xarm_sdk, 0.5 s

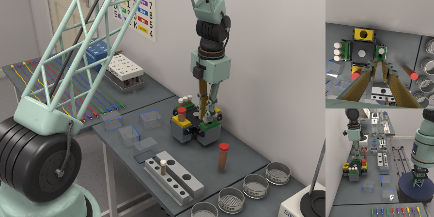R 698 235 146, 0 0 -100, -1 -100 0, 18. Camera -90 -620 913, 48 69 -54, 82 -57 1
arm.set_servo_cartesian([698.4, 235.2, 145.6, -180.0, 0.2, -0.4])
arm.set_gripper_position(87)

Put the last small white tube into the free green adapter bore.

arm.set_servo_cartesian([698.4, 235.2, 145.4, -180.0, 0.1, -0.4])
arm.set_gripper_position(147)
